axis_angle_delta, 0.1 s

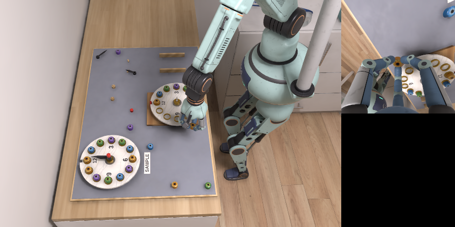R 354 329 94, 1 1 -100, 59 -81 0, 17, tips 0 -17 146, 13 7 146, -16 9 146. Base. Camera 469 1031 1126, -3 -59 -81, -100 4 0

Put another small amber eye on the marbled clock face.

position: -1.1 -4.9 0.0; rotation: -0.90 0.43 -0.05 0.4; gripper: 0.2; thumb: 0.0 0.7 -0.3; index: -1.0 -0.6 -0.5; middle: 1.0 -0.5 -0.5
